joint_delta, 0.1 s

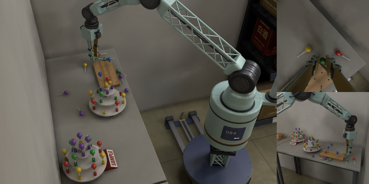R joints 113 55 67 2 56 5, -342 -916 57, 2 -3 -100, -88 47 -3, 23. Torso joints 50. Base. Camera 1372 -430 1397, -72 -7 -69, -11 99 0

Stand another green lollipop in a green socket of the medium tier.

R504472530584481403477 B500500500
